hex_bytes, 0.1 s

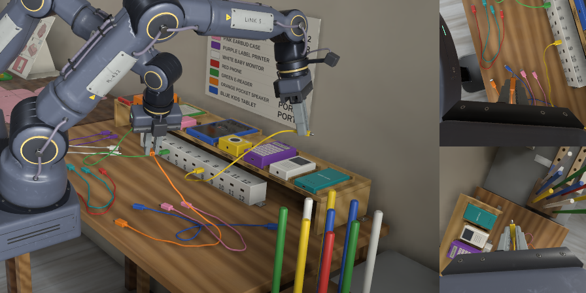R 204 412 1225, 24 97 -9, -34 0 -94, 11. L -135 513 1316, -13 93 35, 94 0 34, 11. Base. Camera 696, 2 35 94, 100 -5 0

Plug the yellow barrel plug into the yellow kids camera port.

800800800800800800FFF800800800800800800FFB800800800
